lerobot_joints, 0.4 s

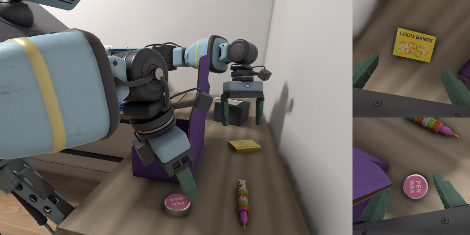R joints 125 37 -87 105 81 -73 29, 571 -106 857, 29 25 -92, 64 -77 0, 70. L joints 125 30 -82 59 96 -85 -34, 690 224 873, 11 -25 -96, -89 -45 2, 102. Torso joints 293. Base. Camera 640 -446 1096, -22 92 -32, 97 24 4
{"right_j1.pos": 124.7, "right_j2.pos": 37.4, "right_j3.pos": -86.8, "right_j4.pos": 104.9, "right_j5.pos": 80.6, "right_j6.pos": -73.0, "right_j7.pos": 28.9, "right_grip.pos": 64, "left_j1.pos": 125.1, "left_j2.pos": 30.3, "left_j3.pos": -82.2, "left_j4.pos": 58.8, "left_j5.pos": 95.9, "left_j6.pos": -85.1, "left_j7.pos": -34.4, "left_grip.pos": 93, "t1.pos": 292.6, "forward.pos": 0.0, "left.pos": 0.0, "turn_left.pos": 0.0}

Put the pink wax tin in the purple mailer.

{"right_j1.pos": 124.7, "right_j2.pos": 37.5, "right_j3.pos": -86.8, "right_j4.pos": 105.0, "right_j5.pos": 80.7, "right_j6.pos": -73.0, "right_j7.pos": 28.9, "right_grip.pos": 64, "left_j1.pos": 123.2, "left_j2.pos": 25.6, "left_j3.pos": -82.0, "left_j4.pos": 54.6, "left_j5.pos": 93.8, "left_j6.pos": -82.4, "left_j7.pos": -34.6, "left_grip.pos": 93, "t1.pos": 292.6, "forward.pos": 0.0, "left.pos": -0.1, "turn_left.pos": 0.0}
